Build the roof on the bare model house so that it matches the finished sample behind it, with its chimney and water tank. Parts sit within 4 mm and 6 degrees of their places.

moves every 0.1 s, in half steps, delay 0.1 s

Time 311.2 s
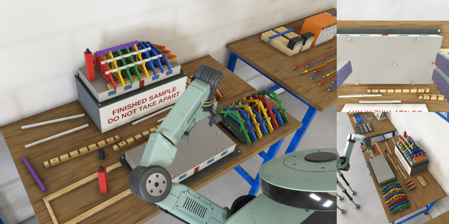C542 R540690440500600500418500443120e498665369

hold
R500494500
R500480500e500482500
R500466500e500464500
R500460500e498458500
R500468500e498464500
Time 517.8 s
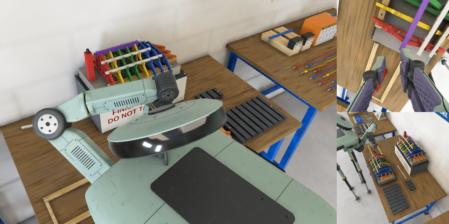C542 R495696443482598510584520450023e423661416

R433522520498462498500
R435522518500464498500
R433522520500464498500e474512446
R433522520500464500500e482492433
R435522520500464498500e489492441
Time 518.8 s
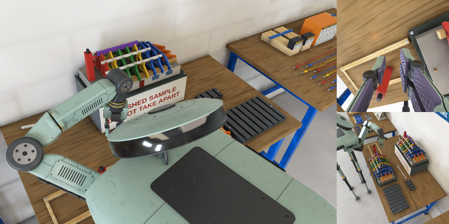C542 R458709454486599496597515518024e410668390

R435522520502464498500
R435522520502464498500
R435522520502464498500
R435522520502464498500
R435524522502464498500
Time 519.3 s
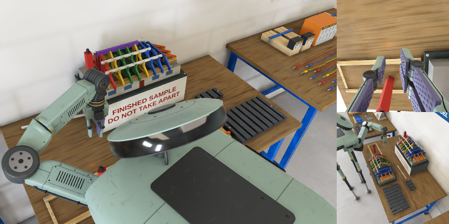C542 R440715459490599493586512550023e408671384

R436524526502462498500e494518499
R439522529504462499500
R441522531504464499500
R444522536502464500500
R447524541502464500500
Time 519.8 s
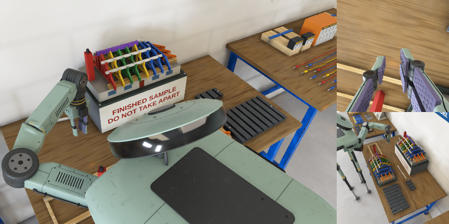C542 R423722466495600493563509577023e406675384

R446524545504464499500
R448524545504464499500
R454524550504464501500
R457522553504464501500
R458522557506462501500
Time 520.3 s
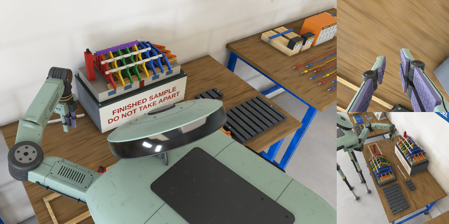C542 R409728479499600493532507594024e406678392

R462522558506464501500
R464522558504464501500
R464522560504464501500
R464524560504464501500
R464524560506462503500
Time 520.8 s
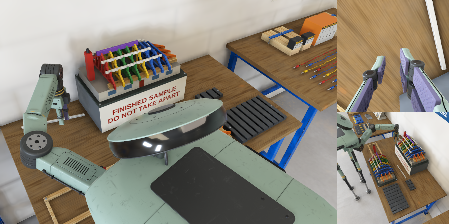C542 R398735494501600496498504600024e409682406

R464524560506462503500
R464528560504466503500
R464536560504472503500
R467542557504478503500
R478538541504488501500
